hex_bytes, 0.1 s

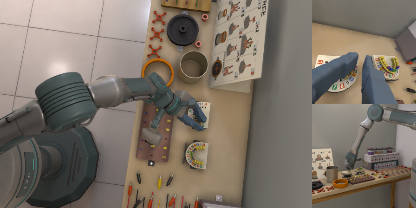R 168 1220 82, 68 59 -44, -45 -14 -88, 15. Base. Camera 1301, 1 99 13, 100 -1 0

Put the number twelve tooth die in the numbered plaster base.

8138097F6800800800D39800800800
